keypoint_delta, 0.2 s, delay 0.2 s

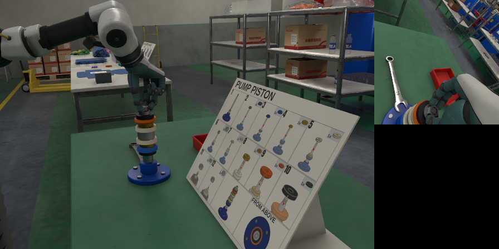R -119 207 879, 0 100 0, 49 0 87, 16, tips 16 31 125, 23 61 125, 6 62 125, -10 40 66, -21 39 59. Base. Camera 1209, -1 29 96, 100 4 0

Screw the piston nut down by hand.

R499499500502501520500500481t501520494i499492498m500490496r500500496l501500496 B500500500
